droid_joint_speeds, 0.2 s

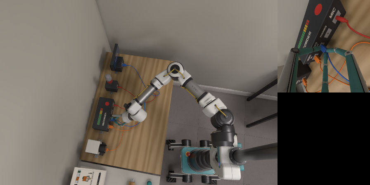R joints 94 53 -106 99 -133 50 74, 708 -254 56, 68 -2 -74, -73 14 -67, 18, tips 0 -18 199, 8 12 200, -7 12 201. Torso joints 313. Camera 454 59 1619, 5 -32 -95, -100 -4 -4

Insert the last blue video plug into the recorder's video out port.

[-0.01, 0.02, 0.00, 0.05, -0.04, 0.02, 0.04, 0.98, 0.000, 0.000, 0.000, 0.000, 0.000, 0.000, 0.000, 0.003, 0.005, 0.000]
